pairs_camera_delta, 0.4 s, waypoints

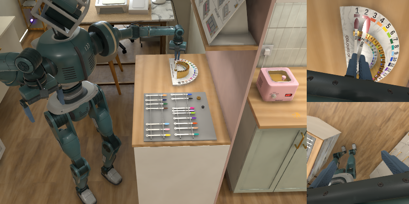R -376 27 986, 1 73 68, -68 50 -53, 110. L 166 -309 1944, 1 74 68, 97 14 -17, 7. Base. Camera 1191, -1 -73 -68

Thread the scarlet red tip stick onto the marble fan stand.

L: position x=+0 y=+12 z=+11 rotation rx=+0.0 ry=+0.0 rz=+0.0 grip=-7 | base forward=+0 left=+0 turn_left=+0.0
